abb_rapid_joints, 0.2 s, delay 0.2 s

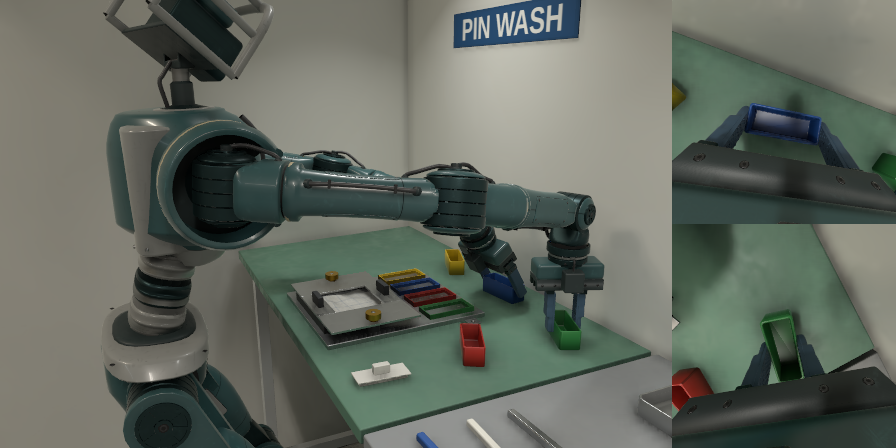R joints 85 28 -102 48 -84 76 -45, 617 -277 28, 1 0 -100, 90 -43 1, 35. L joints 77 -14 -93 38 52 -65 68, 642 -75 29, 53 6 -85, 11 -99 0, 89. Torso joints 406. Base. Camera -78 -988 484, 34 90 -27, 93 -36 -4
T_ROB_R: MoveAbsJ [85.1,27.9,-101.6,47.8,-83.8,76.1,-44.7], vmax, fine, tool0;
T_ROB_R: g_MoveTo 34.8;
T_ROB_L: MoveAbsJ [76.5,-13.8,-92.9,37.7,51.7,-65.4,68.4], vmax, fine, tool0;
T_ROB_L: g_MoveTo 89.0;
Set_torso [405.7];
Set_base [0.0,0.0,0.0];

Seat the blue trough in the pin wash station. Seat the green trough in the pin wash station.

T_ROB_R: MoveAbsJ [85.0,27.8,-101.6,47.7,-83.9,76.0,-44.7], vmax, fine, tool0;
T_ROB_R: g_MoveTo 0.1;
T_ROB_L: MoveAbsJ [81.7,-9.5,-92.4,46.4,56.5,-69.9,66.5], vmax, fine, tool0;
T_ROB_L: g_MoveTo 79.3;
Set_torso [406.7];
